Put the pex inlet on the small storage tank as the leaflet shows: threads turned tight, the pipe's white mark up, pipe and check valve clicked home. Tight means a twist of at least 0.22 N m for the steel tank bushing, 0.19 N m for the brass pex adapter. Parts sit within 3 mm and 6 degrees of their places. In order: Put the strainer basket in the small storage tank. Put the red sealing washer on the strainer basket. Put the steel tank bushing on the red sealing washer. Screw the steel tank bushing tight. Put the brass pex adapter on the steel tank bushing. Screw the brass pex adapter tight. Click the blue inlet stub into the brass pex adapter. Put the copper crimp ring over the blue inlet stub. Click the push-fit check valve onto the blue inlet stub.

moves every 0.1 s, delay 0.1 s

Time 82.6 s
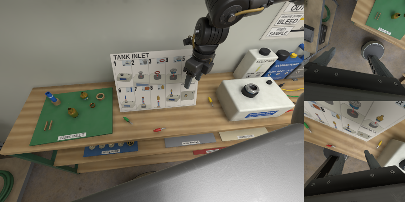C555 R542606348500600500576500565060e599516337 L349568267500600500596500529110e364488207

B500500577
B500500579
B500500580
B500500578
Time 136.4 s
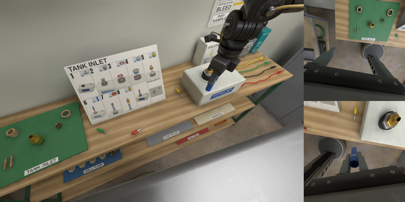C555 R561601345500600500570500571021e616515325 L349568268500600500596500529110e365488207

R514485535
R519482545e493488499
R521482552e487483501
R522484554e484486505
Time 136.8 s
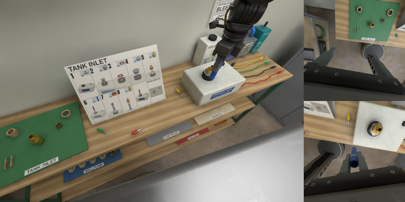C555 R568594363499600499570501571021e614511325 L349568268500600500596500529110e365488207

R521492552e482495510
R520501546
R516513535
R511522524
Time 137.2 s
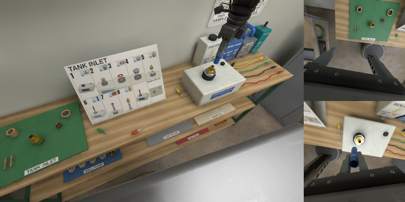C555 R577593381499600499570501571021e608511330 L349568268500600500596500529110e365488207

R505524511
R501518504
R499510500
hold
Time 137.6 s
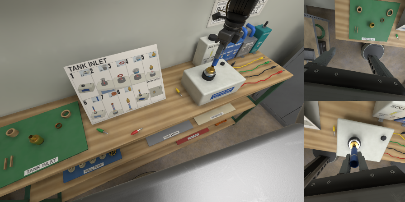C555 R578601384500600500570500571021e607516332 L349568268500600500596500529110e365488207

hold
hold
hold
hold
R501500500
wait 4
R500502501
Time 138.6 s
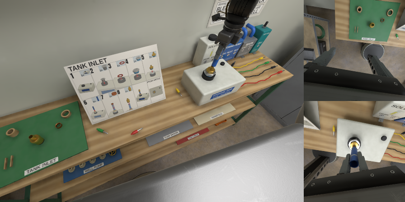C555 R578601384500600500570500571021e607516332 L349568268500600500596500529110e365488207

R499503501
R499505501
R500506500
R500506500
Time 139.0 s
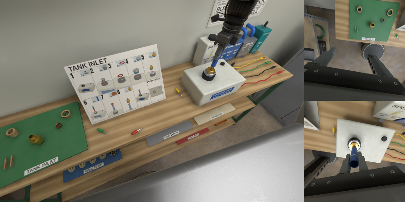C555 R578603384500600500570500571021e607517333 L349568268500600500596500529110e365488207

R500505499
R501506499
R502506499
R502507499
